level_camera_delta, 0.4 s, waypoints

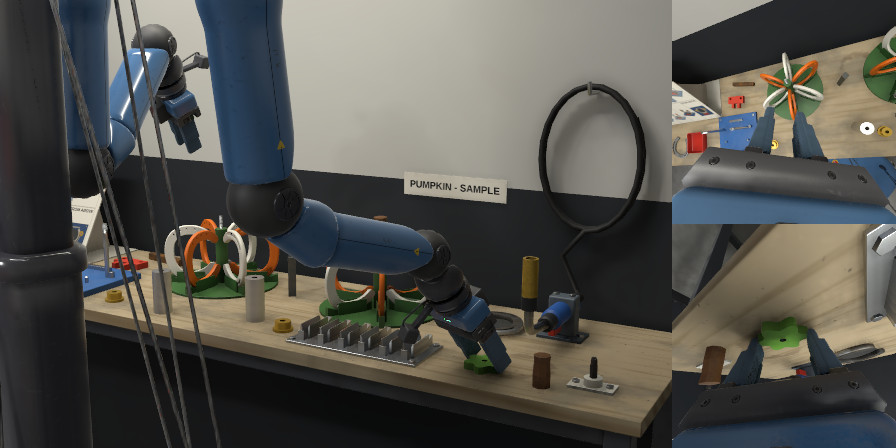R 237 524 1448, 48 82 31, -55 0 84, 61. L -287 224 1838, 16 83 54, 63 34 -70, 28. Base. Camera 544, 0 21 98, 100 1 0

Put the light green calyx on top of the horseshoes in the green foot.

R476464503499487500490 L500500500500499499500 B500500500
